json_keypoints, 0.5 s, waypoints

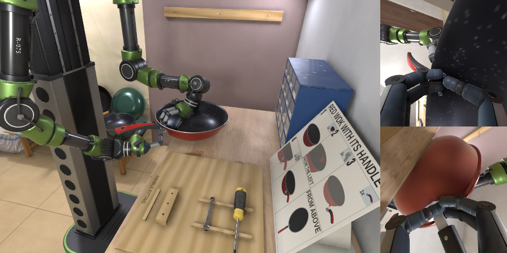R 295 39 941, 50 77 40, -81 24 54, 0, tips 0 -8 130, 12 2 129, -12 8 131. L 306 38 948, -53 -75 -40, 12 40 -91, 0, tips 0 8 129, 12 -9 131, -12 -6 130. Base. Camera 699 -742 1439, -29 82 -49, 94 34 2
{"right": {"points": [236.0, -54.1, 893.2, 303.5, 36.2, 935.5, 287.4, 41.0, 946.3], "thumb": [0.0, -7.6, 130.2], "index": [11.5, 1.6, 128.6], "middle": [-11.5, 8.0, 130.8]}, "left": {"points": [370.0, 128.0, 995.8, 307.6, 42.4, 938.7, 305.1, 34.4, 956.8], "thumb": [0.0, 7.7, 129.0], "index": [11.5, -9.4, 130.8], "middle": [-11.5, -6.2, 130.1]}, "base": [0.0, 0.0, 0.000]}

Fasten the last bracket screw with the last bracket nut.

{"right": {"points": [235.8, -53.2, 893.7, 303.5, 36.9, 936.1, 287.4, 41.8, 946.8], "thumb": [0.0, 0.4, 125.2], "index": [11.5, 0.9, 127.9], "middle": [-11.5, -1.1, 125.8]}, "left": {"points": [365.7, 126.7, 1001.3, 309.7, 38.2, 941.8, 298.6, 36.4, 958.3], "thumb": [0.0, 2.7, 126.2], "index": [11.5, -3.5, 127.9], "middle": [-11.5, -4.2, 128.5]}, "base": [-0.1, 0.0, 0.000]}
